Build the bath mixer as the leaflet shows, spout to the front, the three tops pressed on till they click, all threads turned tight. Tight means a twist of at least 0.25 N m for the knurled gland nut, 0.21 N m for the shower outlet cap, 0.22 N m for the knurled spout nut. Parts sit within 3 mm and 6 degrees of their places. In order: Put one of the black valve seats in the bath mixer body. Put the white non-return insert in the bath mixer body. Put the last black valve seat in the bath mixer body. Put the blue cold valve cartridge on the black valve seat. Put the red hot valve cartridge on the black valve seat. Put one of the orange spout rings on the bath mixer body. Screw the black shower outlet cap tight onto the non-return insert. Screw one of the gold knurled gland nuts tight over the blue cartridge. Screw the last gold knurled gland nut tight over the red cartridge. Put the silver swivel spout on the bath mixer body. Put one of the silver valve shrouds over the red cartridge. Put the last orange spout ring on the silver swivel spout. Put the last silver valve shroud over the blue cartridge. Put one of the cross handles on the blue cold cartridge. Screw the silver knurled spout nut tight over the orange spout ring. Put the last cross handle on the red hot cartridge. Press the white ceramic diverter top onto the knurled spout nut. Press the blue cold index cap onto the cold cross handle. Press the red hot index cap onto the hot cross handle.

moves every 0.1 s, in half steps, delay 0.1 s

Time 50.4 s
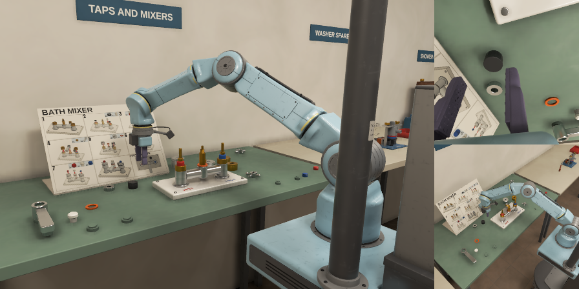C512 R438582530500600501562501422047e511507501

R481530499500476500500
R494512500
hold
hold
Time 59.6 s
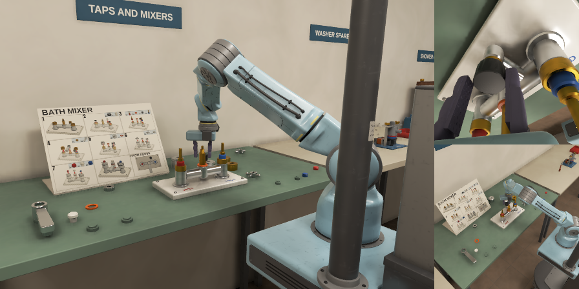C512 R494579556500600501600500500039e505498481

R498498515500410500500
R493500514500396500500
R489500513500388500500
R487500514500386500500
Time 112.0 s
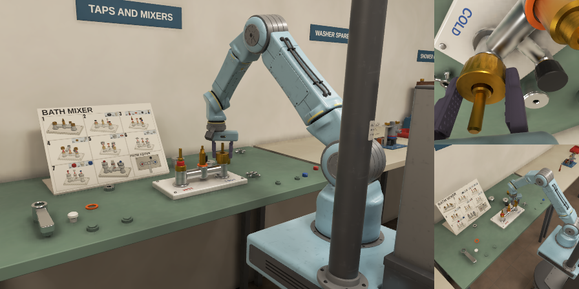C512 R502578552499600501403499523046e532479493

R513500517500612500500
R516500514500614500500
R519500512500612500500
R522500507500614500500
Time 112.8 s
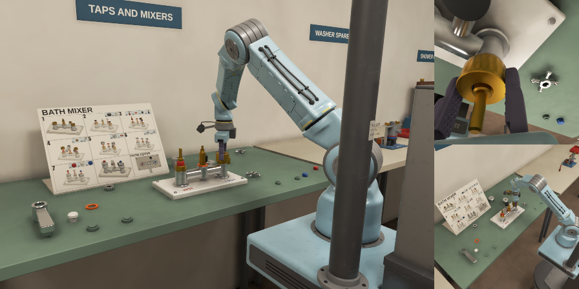C512 R510578555499600501536499593046e519484485

R515500488498600500500
R511500487500588500500
R509500485500580500500
R507500486498570500500
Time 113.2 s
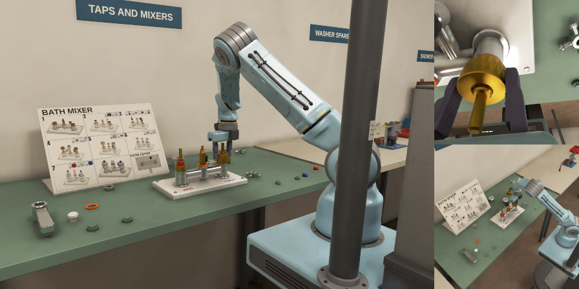C512 R512578553499600501588500547047e512488480

R503500489498560500500
R503500489498554500500
R501500489500544500500
R500502492500536500500
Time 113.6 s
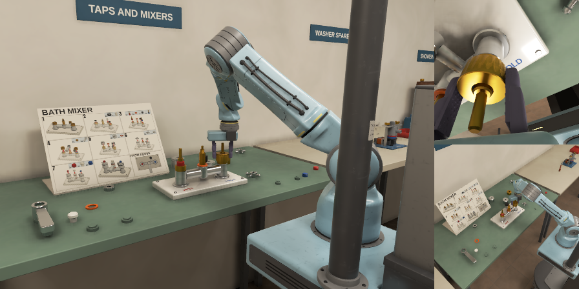C512 R513578550500600501600500508047e507491476

hold
R500502500498508500500
hold
hold
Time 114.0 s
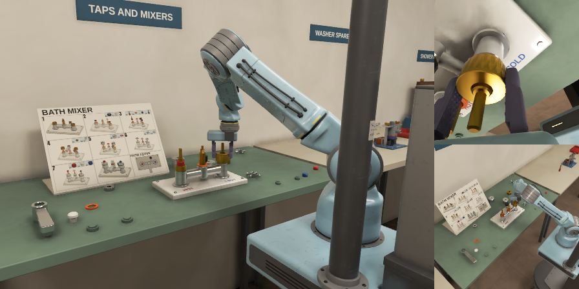C512 R513578550500600500600500496047e507492476

R500502500500502500510
R500502500500502500508
R500500500
hold
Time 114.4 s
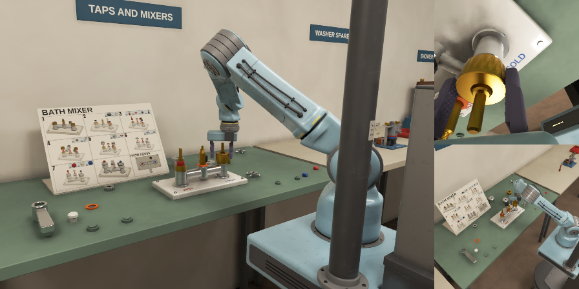C512 R513578550500600500600500495056e506492476

R500496500
R504480501
R506456500500498500506
R504428499500494500500
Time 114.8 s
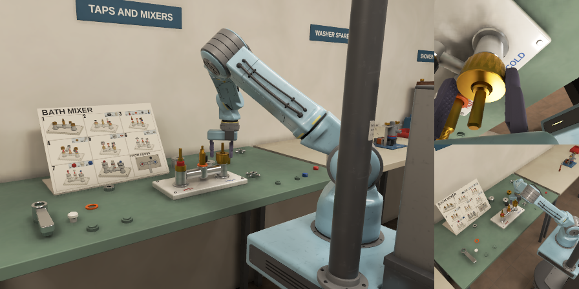C512 R514575550500600500600500495056e508489475

R500412502500482500500
R499420511500450500500
R500438525500420500500
R498462540500406500500
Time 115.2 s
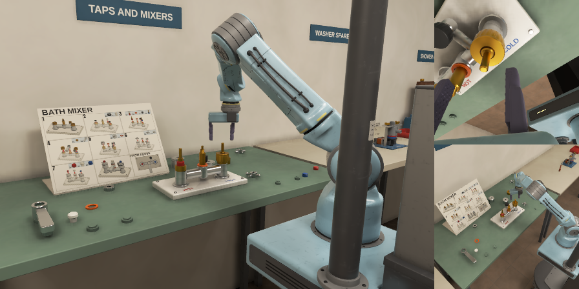C512 R514558551500600501598500522062e518479474

R496482550500404500500
R496500557500404500500
R497512554500404500500
R498518550500404500500
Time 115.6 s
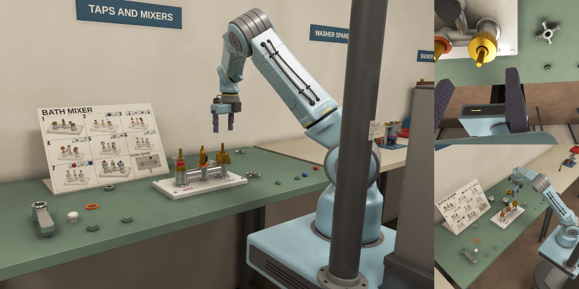C512 R514555562500600501559499581062e526479486

R498522548500404502500
R498524548500404502500
R497526544500406500500
R496526542500406500500
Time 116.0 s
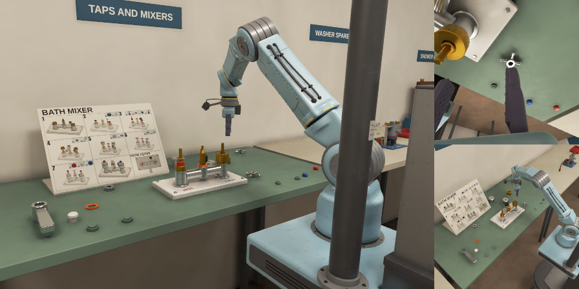C512 R513560573500600501490499599062e531483498

R499528544500404500500
R499528544500404500500
R496530542500404500500
R496530542502402501500
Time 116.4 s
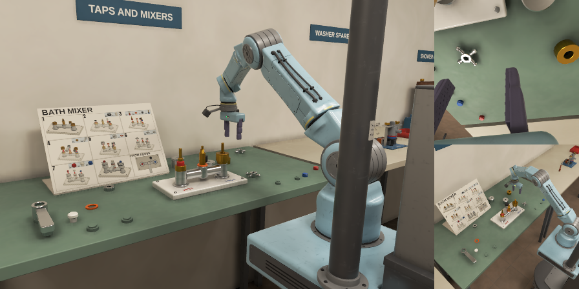C512 R513565582500600500427500568062e536489509

R498532542502402501500
R498532542500404500500
R496534542500404500500
R497536544500406500500
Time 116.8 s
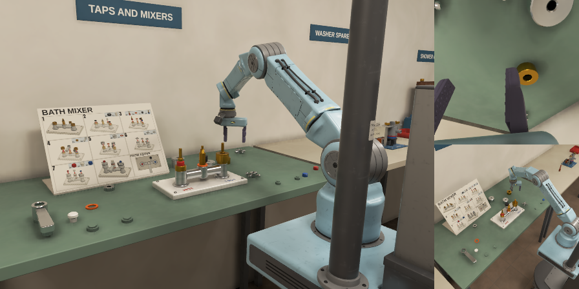C512 R513573591500600501400500502062e541498519

R499536544502406500500
R497540546502406501500
R497538544500410502500
R499532537500430500500
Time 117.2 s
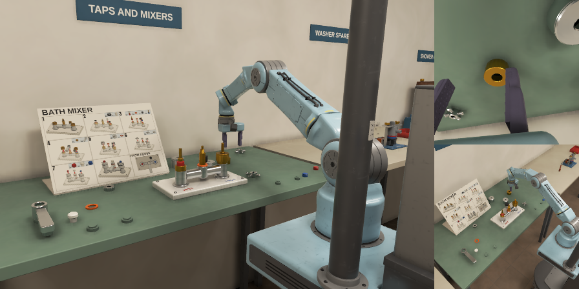C512 R512581601500600501423500436062e544512529

R498524525500454500500
R499510513500476500500
hold
hold
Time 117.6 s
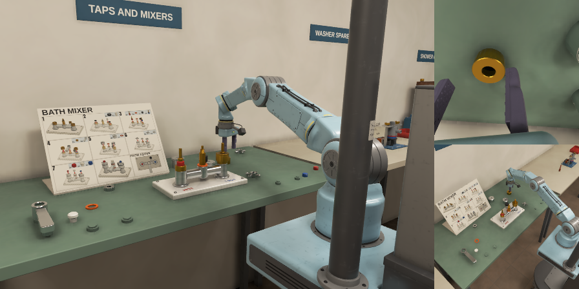C512 R512585606500600500446500416062e544519532

hold
R488516511
R478532520
R480550519
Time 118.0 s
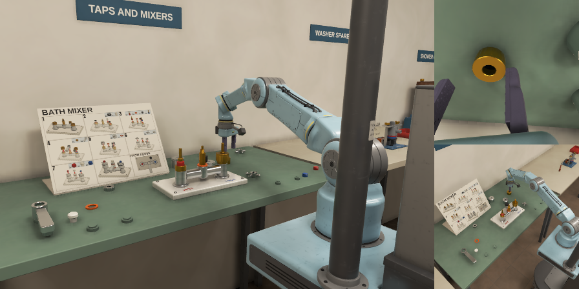C512 R510587607500600501445500416062e542526534

R490552511
R497546505
R499534504
R500516502
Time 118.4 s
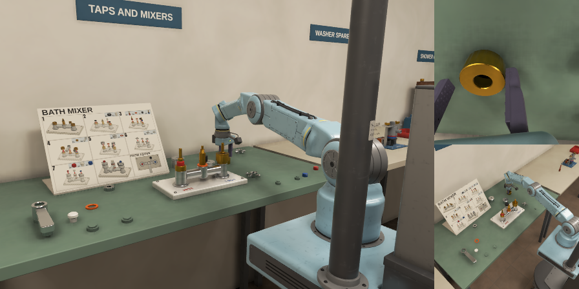C512 R508597609500600500445500416062e541535535

hold
hold
R500500500502500500460
R500500500502500500460
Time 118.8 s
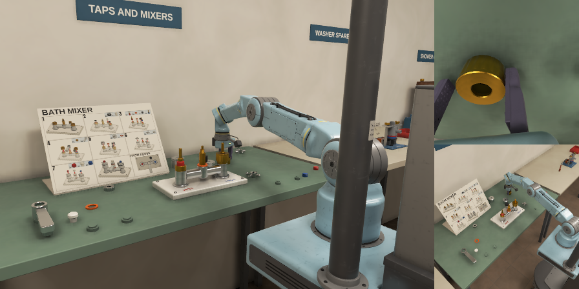C512 R508598610500600501445501416062e541535535

R500500500500500500460
R500500500500500500460
R500500500500500500490
R500500500500500500490
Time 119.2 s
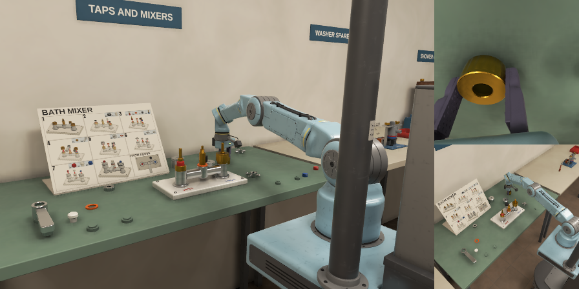C512 R508598610500600501445501416047e541534535

R500500500500500500490
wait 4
R496476493500490500500
R491454482500478500500
R486446460500460502500
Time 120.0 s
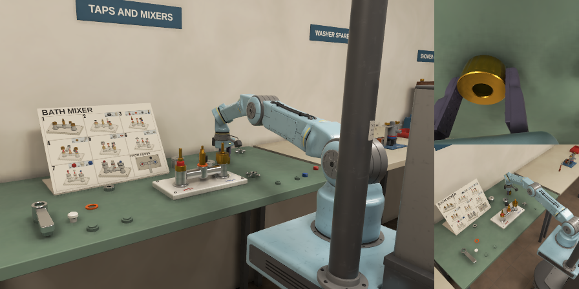C512 R508595609500600501450501414047e541529534

R479452443500446500500
R474452430500434500500
R470452421500422500500
R469456419500414500500
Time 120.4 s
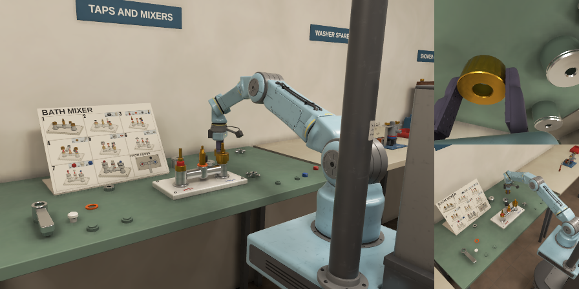C512 R503585596499600501491501400047e542508526

R469456417500412500500
R469460419500412500500
R471460419500410500500
R472462421500412500500
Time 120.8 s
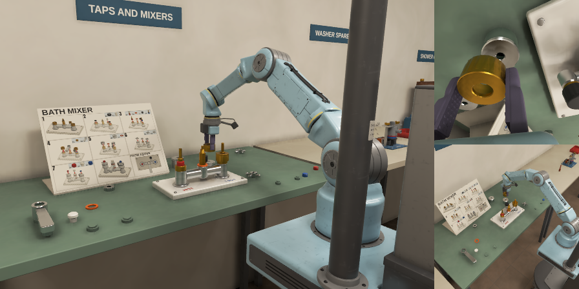C512 R496576578500600501555501416047e545494518

R470464421500412502500
R469464419500412502500
R469466419500412500500
R468466415500412500500
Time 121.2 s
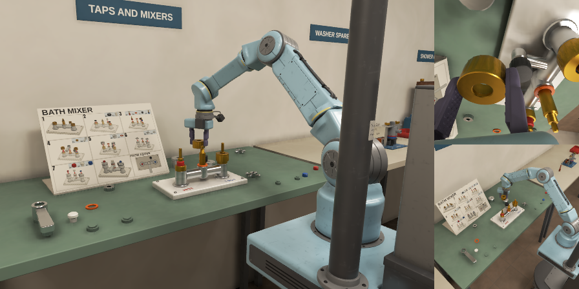C512 R489568560499600501595501469047e547484511

R466466414500412500500
R467468411500414500500
R465472410500418500500
R469480419498430500500
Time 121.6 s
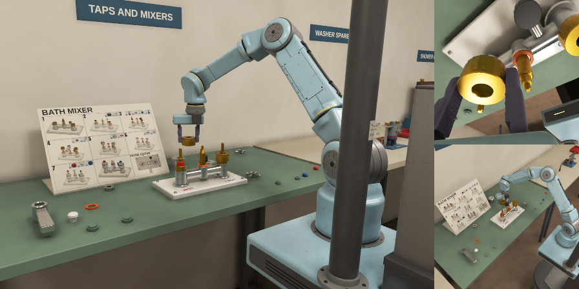C512 R482561541499600501594500534047e548478504

R476494438498448500500
R486502462500470500500
R494502485500488500500
R499500496
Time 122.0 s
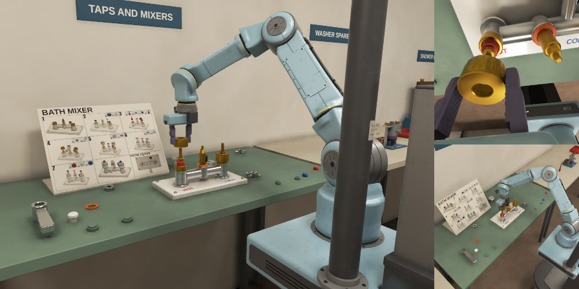C512 R477560530499600501578500563047e547477502

hold
hold
R500518500
R500536500
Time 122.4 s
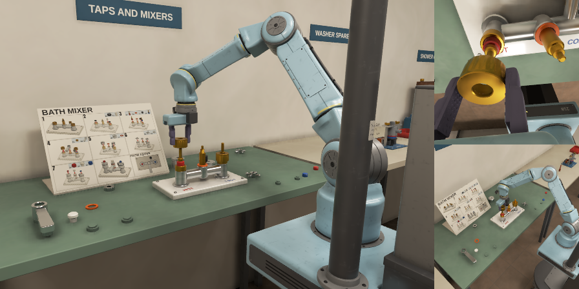C512 R477561530499600501578500563047e547477503

R500544500
R500544500
R500544500
R498538500
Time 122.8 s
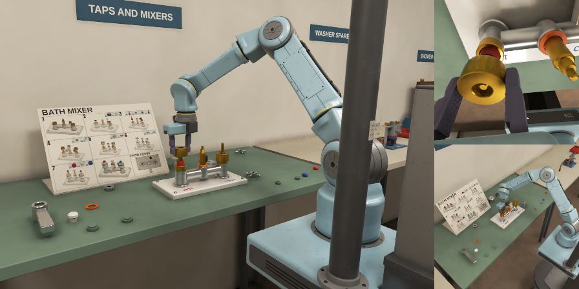C512 R477570530499600501578500563047e545481506

R500528500
R500518500
R500510500
hold
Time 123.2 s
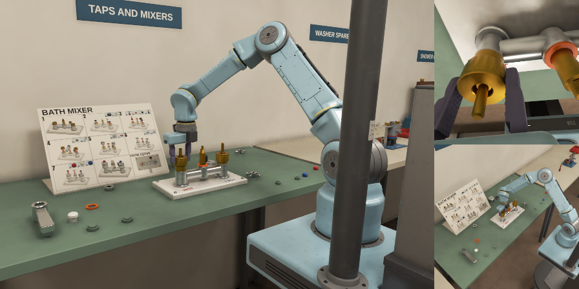C512 R477576530499600501578500563047e543483507

hold
R504500493500544500500
R508500483500588500500
R507500480500606500500
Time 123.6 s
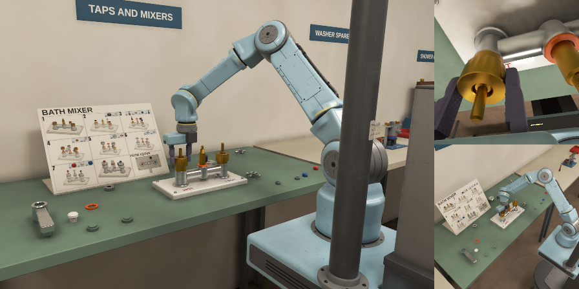C512 R478576528499600501594501535047e542481504

R503500479498606500500
R498500478498606500500
R495500479500606500500
R491500480500606500500
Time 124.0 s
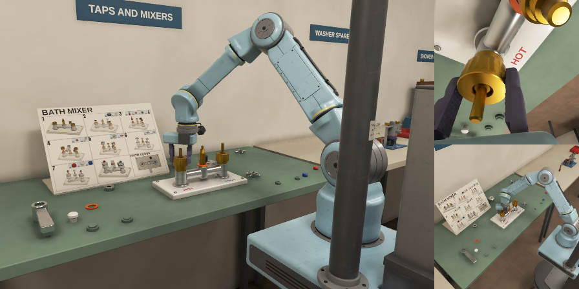C512 R478576524499600501590501457047e538477496

R485500481500608500500
R482500486498610500500
R479500489498612500500
R478500493500612498500
